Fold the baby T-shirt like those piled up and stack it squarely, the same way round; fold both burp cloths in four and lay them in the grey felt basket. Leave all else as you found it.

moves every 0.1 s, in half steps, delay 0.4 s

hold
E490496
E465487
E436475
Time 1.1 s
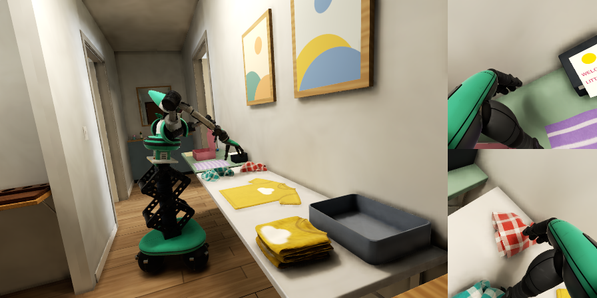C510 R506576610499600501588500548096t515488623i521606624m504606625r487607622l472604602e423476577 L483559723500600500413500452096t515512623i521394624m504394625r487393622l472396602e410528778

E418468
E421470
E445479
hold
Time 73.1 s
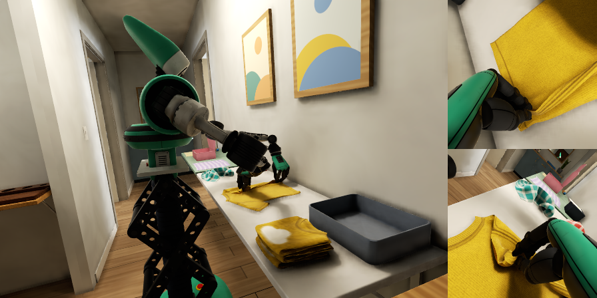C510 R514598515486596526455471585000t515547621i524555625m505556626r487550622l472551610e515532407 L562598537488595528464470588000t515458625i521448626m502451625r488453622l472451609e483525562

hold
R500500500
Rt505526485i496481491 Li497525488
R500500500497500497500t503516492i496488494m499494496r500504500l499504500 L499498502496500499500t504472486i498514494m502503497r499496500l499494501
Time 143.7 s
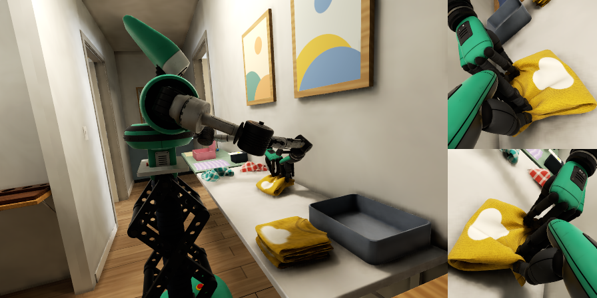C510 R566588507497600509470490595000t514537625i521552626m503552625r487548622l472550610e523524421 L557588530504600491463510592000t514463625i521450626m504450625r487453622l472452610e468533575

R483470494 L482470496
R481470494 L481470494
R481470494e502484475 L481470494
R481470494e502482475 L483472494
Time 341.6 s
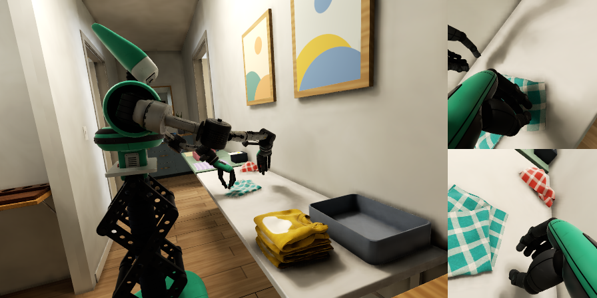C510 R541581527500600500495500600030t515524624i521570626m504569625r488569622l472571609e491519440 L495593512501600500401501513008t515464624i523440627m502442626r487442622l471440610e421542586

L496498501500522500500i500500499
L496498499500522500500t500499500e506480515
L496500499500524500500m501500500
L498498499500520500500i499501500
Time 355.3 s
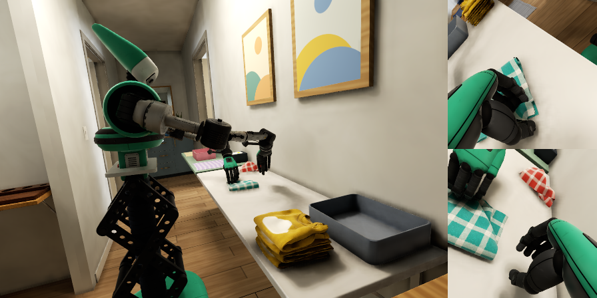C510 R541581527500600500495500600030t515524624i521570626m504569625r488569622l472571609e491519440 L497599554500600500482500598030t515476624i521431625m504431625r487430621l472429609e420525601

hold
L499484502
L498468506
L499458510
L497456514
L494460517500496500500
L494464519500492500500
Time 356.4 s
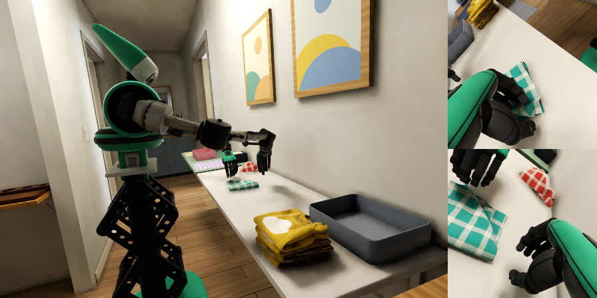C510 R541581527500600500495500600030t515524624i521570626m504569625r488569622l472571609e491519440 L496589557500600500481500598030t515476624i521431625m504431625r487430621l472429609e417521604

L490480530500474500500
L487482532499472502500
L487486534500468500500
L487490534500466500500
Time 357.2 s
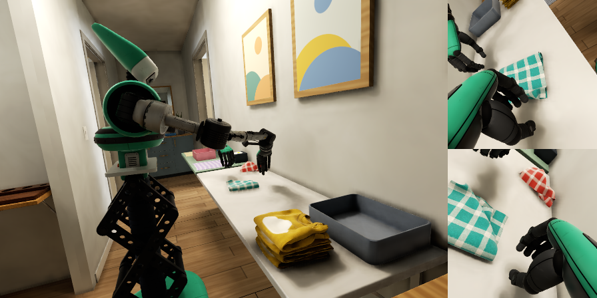C510 R541581527500600500495500600030t515524624i521570626m504569625r488569622l472571609e491519441 L492578569500600500450500587030t515476624i521431625m504431625r487430621l472429609e404513612

hold
R488500498500498500500t500497500i500503500m500503500r500503500l500503500
R475500498502496501500t500494500i500506500m500506500r500507500l500507500
R461502496502492501500m500506500
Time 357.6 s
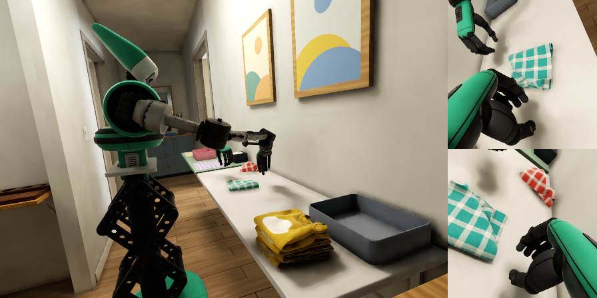C510 R541581527500600500495500600030t515524624i521570626m504569625r488569622l472571609e491519441 L490578574500600500437500577030t515476624i521431625m504431625r487430621l472429609e398510613

R451502496502490501500e499504466
R449504496504490501500e499504466
R451504496504492501500
R453506497502494501500
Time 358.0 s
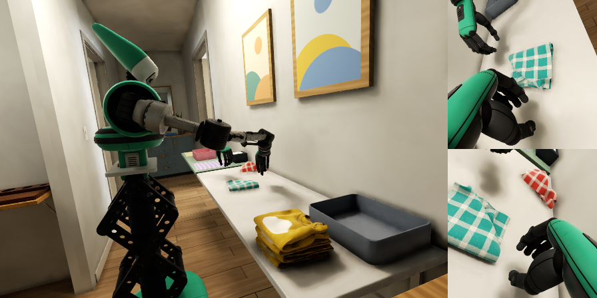C510 R539581527500600501494499600036t515521624i521572626m504572625r488573622l472575609e491520438 L490578574500600500437500577030t515476624i521431625m504431625r487430621l472429609e398510613

R454508499502496501500
R451514501504498501500
R451524501
R461532502503500503500
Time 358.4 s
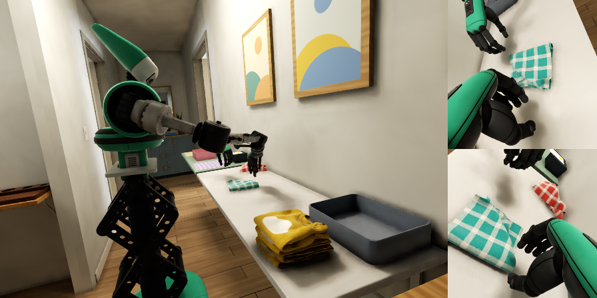C510 R528582526500600503487497599042t515518624i521575626m504576625r488576622l472578609e490521431 L490578574500600500437500577030t515476624i521431625m504431625r487430621l472429609e398511613

R475538500
R487542500
R496544501
R500538500
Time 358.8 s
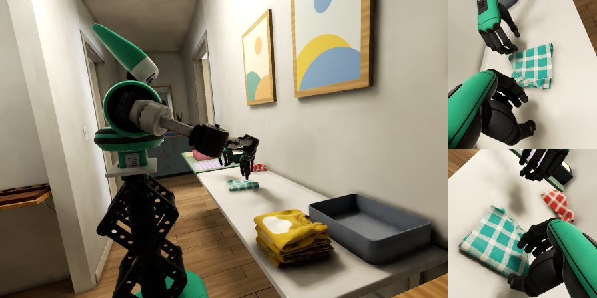C510 R518585526500600505485495599042t515518624i521576626m504576625r488576622l472578609e488524426 L490578574500600500437500577030t515476624i521431625m504431625r487430621l472429609e398511613

R500528500
R498516499
hold
hold
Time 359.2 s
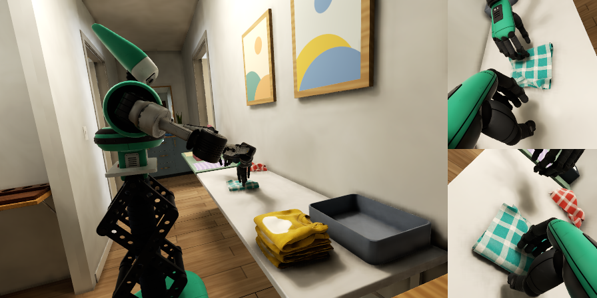C510 R514594526499600506485494599042t515518624i521576626m504576625r488576622l472578609e486528426 L490578574500600500437500577030t515476624i521431625m504431625r487430621l472429609e398511613

hold
hold
hold
R502498501
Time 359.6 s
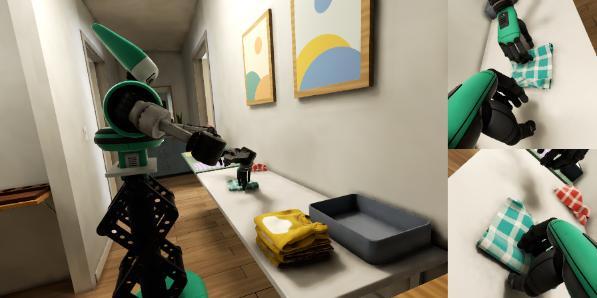C510 R514598526499600506485494599042t515518624i521576626m504576625r488576622l472578609e485530427 L490578574500600500437500577030t515476624i521431625m504431625r487430621l472429609e398511613

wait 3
R500502500
R498506499
R498506499
hold
hold
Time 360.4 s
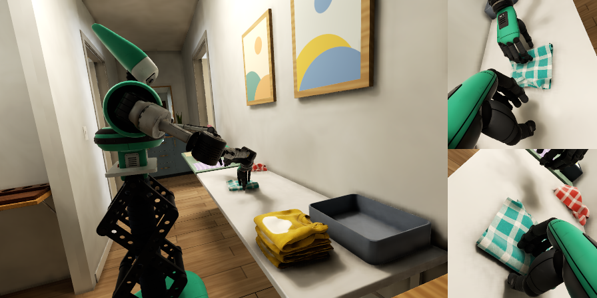C510 R514598526499600506485494599042t515518624i521576626m504576625r488576622l472578609e485530428 L490578574500600500437500577030t515476624i521431625m504431625r487430621l472429609e398511613

hold
R500500500
R500502500
R500506500
R500506500
R500506500
R500508500
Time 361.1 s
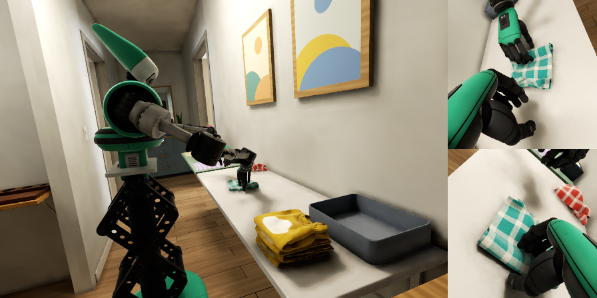C510 R514599526499600506485494599042t515518624i521576626m504576625r488576622l472578609e485530428 L490578574500600500437500577030t515476624i521431625m504431625r487430621l472429609e398511613

hold
hold
hold
hold
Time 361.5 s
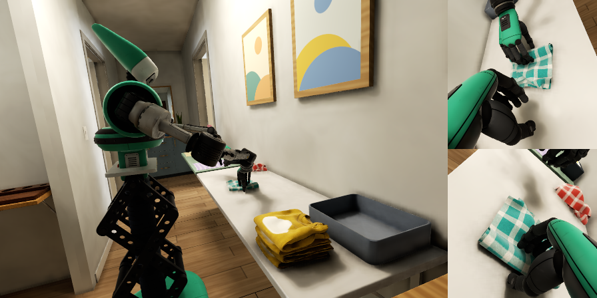C510 R514600526499600506485494599042t515518624i521575626m504576625r488576622l472578609e485531428 L490578574500600500437500577030t515476624i521431625m504431625r487430621l472429609e398511613

Rt499500500
R498508499498500499500
Ri499501499
hold
R501506498
hold
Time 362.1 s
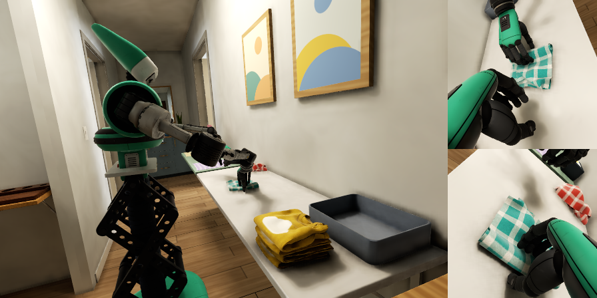C510 R514600526499600506485494599043t515518624i521575626m504576625r488576622l472578609e485531428 L490578573500600500437500577030t515476624i521431625m504431625r487430621l472429609e398511613

Ri500501501
Ri501501501
Rm501501501
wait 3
R498508499t500505500i500495500m500495500r500495500l500494500
R497506501
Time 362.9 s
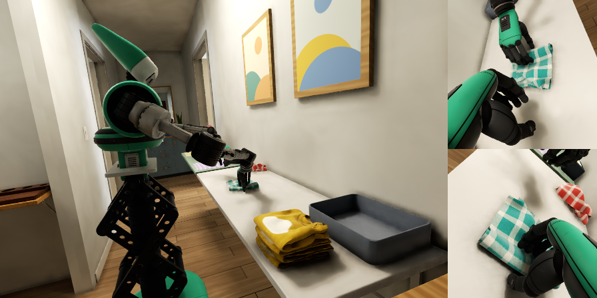C510 R514600527499600505485495599043t515518624i521576625m505576625r488576622l472578609e485530429 L490578573500600500437500577030t515476624i521431625m504431625r487430621l472429609e398511613

Ri500495500m499495500r500495500l500494500
R499508502t500504500i500495500m499495500r500495500l500494500
R499506502t500504500i500495500m500495500r500495500
R499508502i500495500m500495500r500494500l500495500
R499508502t500505500i500495500m500495500r500494500l500495500
R500506500t500505500i500495500m500495500r500494500l500495500
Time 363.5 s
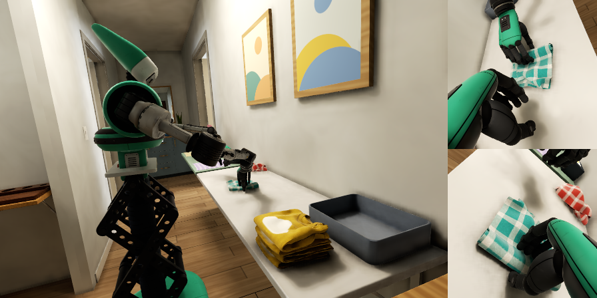C510 R514600527499600505485495599035t515521624i521572625m504571625r488571622l472572609e485531429 L490578574500600500437500577030t515476624i521431625m504431625r487430621l472429609e398511613

R500508500t500505500i500495500m500495500r500494500l500495500
R499508502t500505500i500495500m500495500r500494500l500496500
Rt500505500i500495500m500495500r500494500l500495500
R500508500t500506500i500494500m500495500r500494500l500495500
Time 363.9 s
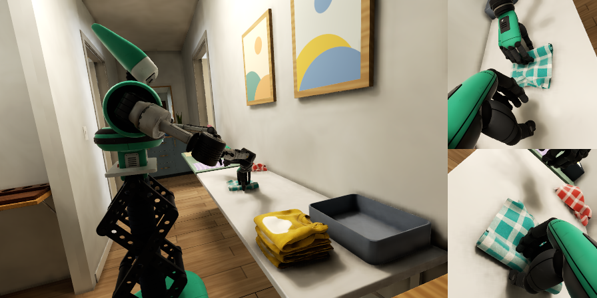C510 R514600528499600506485494599026t515525624i521566625m504566625r488564622l472566609e485531430 L490578574500600500437500577030t515476624i521431625m504431625r487430621l472429609e398511613

R500508500t500507500i500494500m500495500r500494500l500495500
Rt500503499i500493499m500494500r500494499l500495500
Ri500492499m500494500r500494499l500495500
Ri500498499m500494499r500495500l500495500
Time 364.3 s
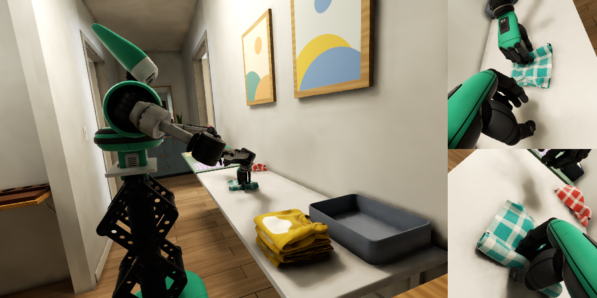C510 R514600529499600506485494599018t515528625i521562626m504560625r488557622l472560609e485531430 L490578574500600500437500577030t515476624i521431625m504431625r487430621l472429609e398511613

Rm500494499r500497500l501495500
Rm500494499
Rt500511498i500495499m500498499r500501500l501500500
Rt502526492i499488496m501495497l500501500
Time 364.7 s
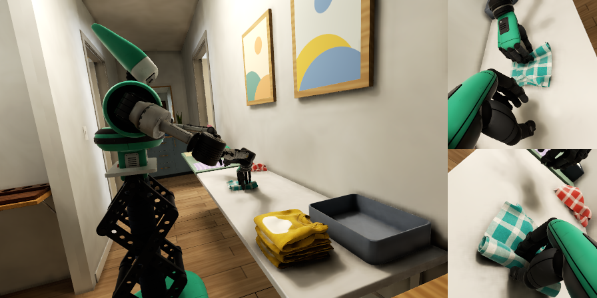C510 R514600530499600506485494599012t515529625i521556626m504555626r488550622l472553609e485531431 L490578574500600500437500577030t515476624i521431625m504431625r487430621l472429609e398511613

Rt504539483i498481492m501491495
Rt504539480i498479490m501489494r500499500l500499500
Ri496481491
Rt502538481m501489495l500499500
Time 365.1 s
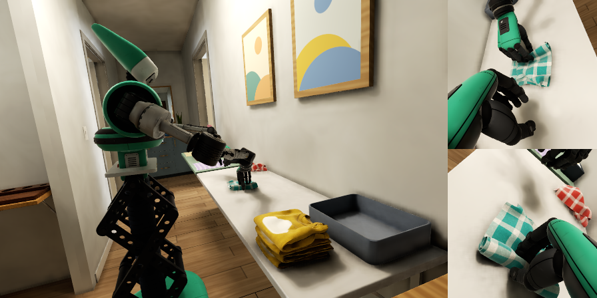C510 R514600530499600506485494599010t516528625i521555625m504551626r488547622l473549609e485531431 L490578574500600500437500577030t515476624i521431625m504431625r487430621l472429609e398511613

Ri496480491
Ri497479490m501489495
Rt503538481
Ri497478490m501489495
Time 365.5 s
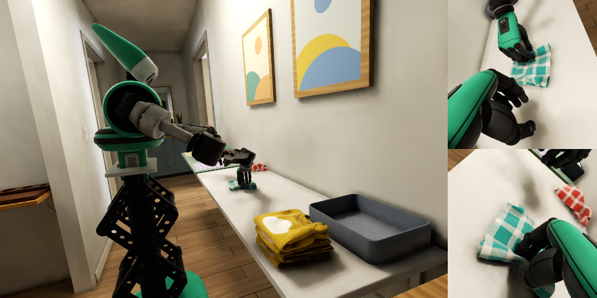C510 R514600529499600505485495599001t518535624i523552625m504551624r488548622l473549609e485531431 L490578573500600500437500577030t515476624i521431625m504431625r487430621l472429609e398511613

R501508498498500499500t503538480
Rt503539480m501488495
Ri497478489
Rm499488494
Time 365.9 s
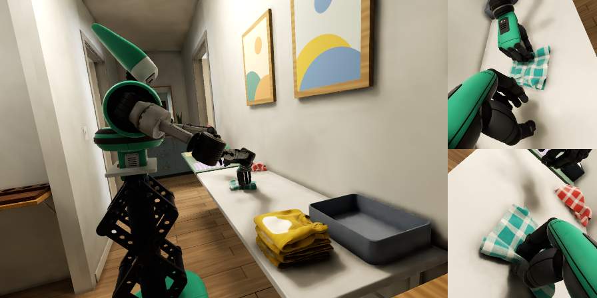C510 R513600529499600505485495599001t517535624i521552625m503550624r488547622l473549609e485531431 L490578573500600500437500577030t515476624i521431625m504431625r487430621l472429609e398511613

R499508497t503540479i497477489
R501506498
Rt503541479
R501506498m501488494
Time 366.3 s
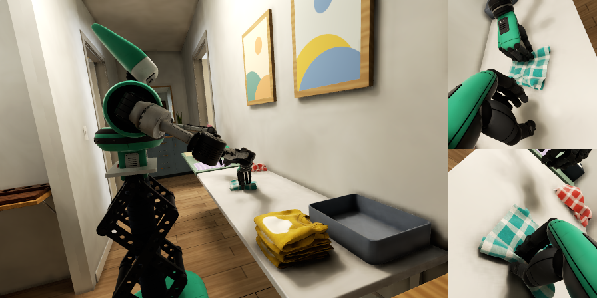C510 R514600529499600505485495599000t518535625i522552626m504549625r488547622l473549609e485531431 L490578574500600500437500577030t515476624i521431625m504431625r487430621l472429609e398511613

hold
Ri498476488
hold
R499506497
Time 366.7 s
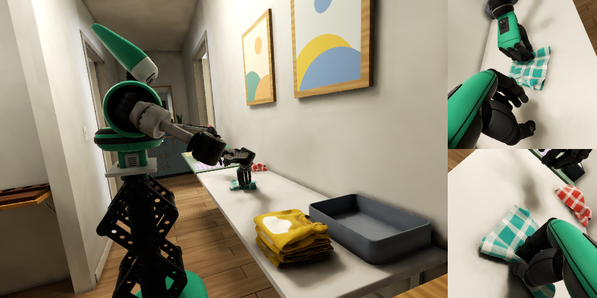C510 R514600529499600505485495599000t518535625i521551626m504549625r488547622l473549609e485531431 L490578574500600500437500577030t515476624i521431625m504431625r487430621l472429609e398511613

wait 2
R499494502
R499480504
R499466508
R499456510i498476488
R501452509
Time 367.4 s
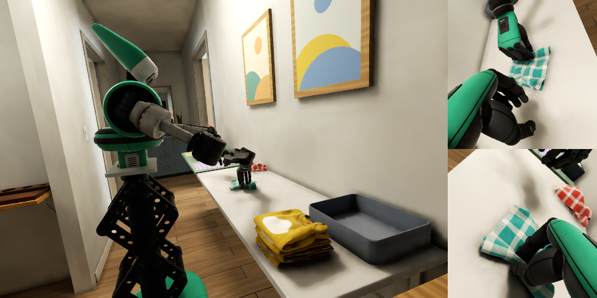C510 R514600529500600505485495599000t518535625i521552626m506548625r488547622l473549609e485531431 L490578574500600500437500577030t515476624i521431625m504431625r487430621l472429609e398511613

R502454507
R503454505497498501500
R504452506497496501500
R504452506496494501500
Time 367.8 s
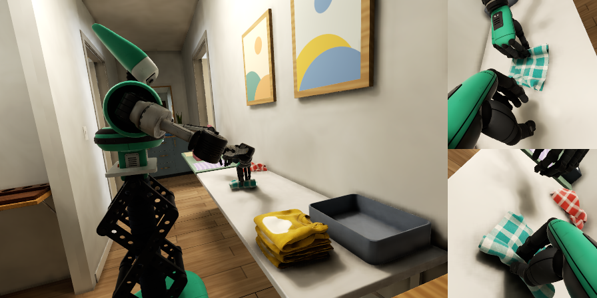C510 R513593531499600505485495599000t518535625i521552626m506548626r488547622l473549609e487528430 L490578574500600500437500577030t515476624i521431625m504431625r487430621l472429609e398511613

R507452504496492499500e513472511
R507454504496492499500
R507454504496492501500
R507454504496492501500
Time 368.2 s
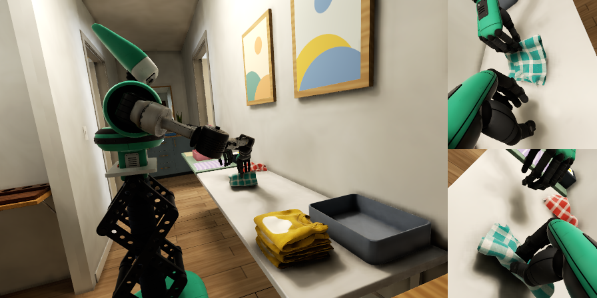C510 R514583532499600504484496599000t518535625i521552626m506548626r488547622l473549609e489524431 L490578574500600500437500577030t515476624i521431625m504431625r487430621l472429609e398511613

R509454503498494499500
R513456500500494500500
R514456496500494500500
R515456492
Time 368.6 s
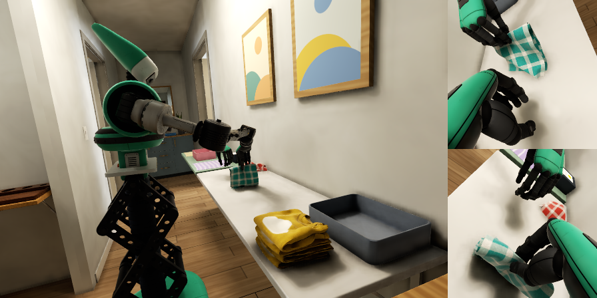C510 R516573533499600501478499597000t518535625i521552626m506548626r488547622l473549609e491519433 L490578574500600500437500577030t515476624i521431625m504431625r487430621l472429609e398510613

R518458491500496500500
R521458488500494500500
R521462486
R518468489497496501500
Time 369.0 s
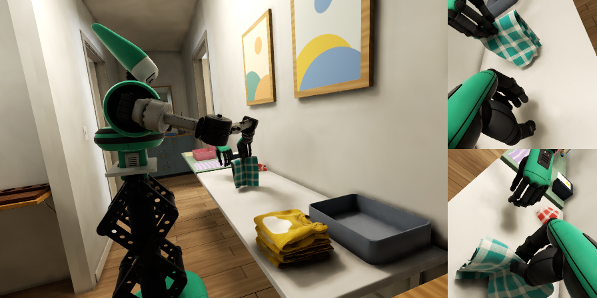C510 R518563533500600500473500596000t518535625i521552626m506548626r488547622l473549609e493515435 L490578574500600500437500577030t515476624i521431625m504431625r487430621l472429609e398510613

R513476492
R506488496500498500500
hold
hold
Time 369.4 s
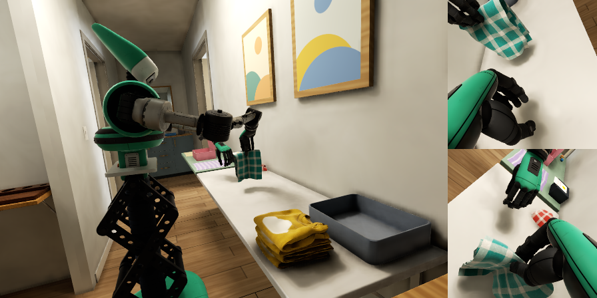C510 R522554530500600500470500595000t518535625i521552626m506548626r488547622l473549609e494512435 L490578574500600500437500577030t515476624i521431625m504431625r487430621l472429609e398510613

hold
hold
hold
hold
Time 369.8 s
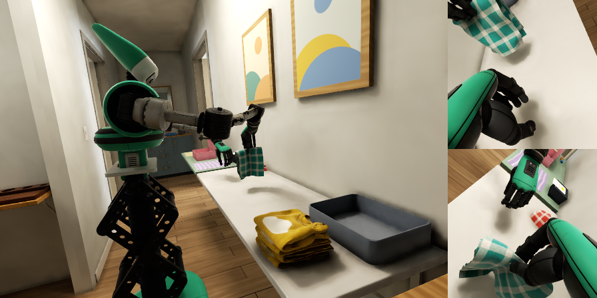C510 R524551529499600500469500595000t518535625i521552626m506548626r488547622l473549609e494510435 L490578574500600500437500577030t515476624i521431625m504431625r487430621l472429609e398510613

hold
hold
hold
hold
